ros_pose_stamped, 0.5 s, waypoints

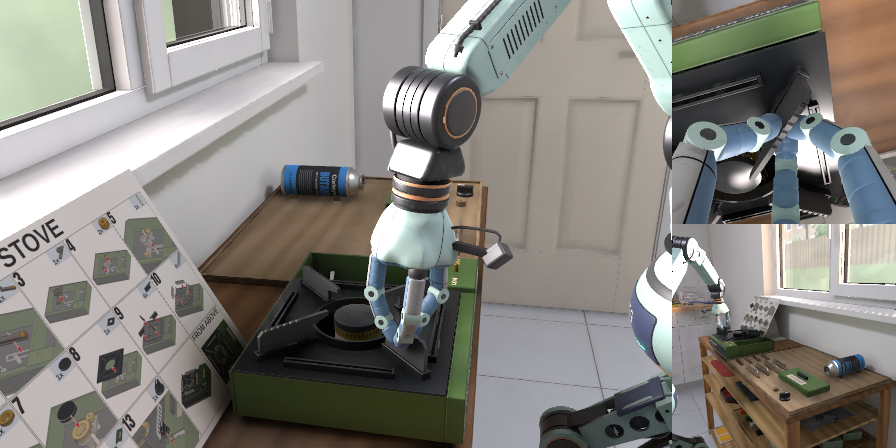R 375 406 114, 10 7 -99, 70 70 12, 0, tips 0 -10 145, 5 5 146, -4 5 147. Base. Camera 293 1041 497, 22 -90 -37, -97 -22 -3
pose: {position: {x: 0.3747, y: 0.4063, z: 0.1137}, orientation: {x: 0.384, y: 0.921, z: 0.053, w: 0.031}}
gripper: {position: 0.0000}
thumb: {thumb_x: 0.0000, thumb_y: -0.0098, thumb_z: 0.1448}
index: {index_x: 0.0052, index_y: 0.0047, index_z: 0.1462}
middle: {middle_x: -0.0045, middle_y: 0.0048, middle_z: 0.1466}
base: {forward: 0.0000, left: 0.0000, turn_left: 0.000}

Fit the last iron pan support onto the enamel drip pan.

pose: {position: {x: 0.3766, y: 0.4067, z: 0.1077}, orientation: {x: 0.390, y: 0.919, z: 0.053, w: -0.004}}
gripper: {position: 0.0305}
thumb: {thumb_x: 0.0000, thumb_y: 0.0131, thumb_z: 0.1300}
index: {index_x: -0.0236, index_y: -0.0138, index_z: 0.1187}
middle: {middle_x: 0.0259, middle_y: -0.0147, middle_z: 0.1177}
base: {forward: 0.0000, left: -0.0009, turn_left: 0.000}
